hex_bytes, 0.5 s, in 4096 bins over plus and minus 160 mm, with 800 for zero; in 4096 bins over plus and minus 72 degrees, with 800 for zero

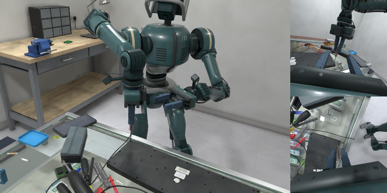R -24 410 664, 0 100 1, -4 -1 100, 16. L 83 379 733, -83 0 -55, -55 -1 83, 55. Camera 530, 2 44 90, 100 -6 0

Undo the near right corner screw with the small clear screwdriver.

8098058038007FE258FFF8008008008008008007FC
